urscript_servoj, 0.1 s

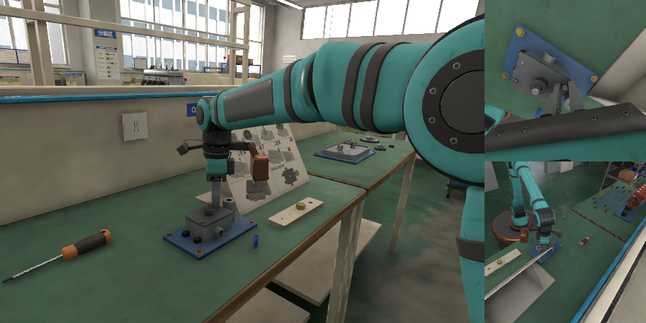R joints 27 16 88 0 77 114, 731 -340 72, 0 0 -100, 64 -77 0, 15. Camera 289 212 390, 53 -80 -28, -83 -56 4
servoj([0.4701, 0.2717, 1.5286, 0.0010, 1.3360, 1.9819])
rq_move(221)

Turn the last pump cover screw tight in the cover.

servoj([0.4698, 0.2735, 1.5273, 0.0018, 1.3374, 1.3974])
rq_move(198)
